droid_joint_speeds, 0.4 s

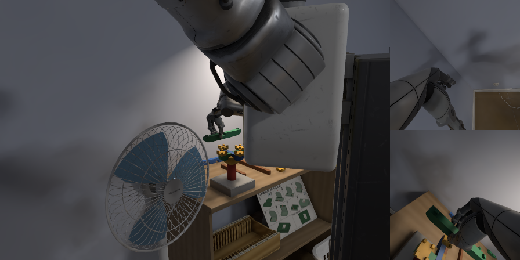R joints -20 50 11 128 17 -85 44, 389 -602 253, -10 -20 -98, 83 -55 3, 13, tips 16 35 134, 26 64 135, 7 64 135, -11 47 60. L joints -49 136 70 116 92 -63 63, 600 269 629, 0 0 -100, -100 0 0, 104, tips 9 10 133, 25 -112 135, 6 -113 135, -11 -113 131. Torso joints 888. Base. Camera 8 659 629, 35 -90 -26, -94 -35 -5

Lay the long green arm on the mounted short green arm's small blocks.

[-0.23, -0.12, -0.03, 0.14, -0.16, 0.09, 0.03, 0.99, 0.000, 0.000, 0.000, 0.000, 0.000, 0.000, 0.000, 0.000, 0.000, 0.000, 0.000, 0.000, -0.01, 0.01, 0.00, -0.01, 0.00, 0.01, 0.00, 0.00, 0.000, 0.000, 0.000, 0.000, 0.000, 0.000, 0.000, 0.000, 0.000, 0.000, 0.000, 0.000, 0.001, 0.000, 0.000, 0.000]
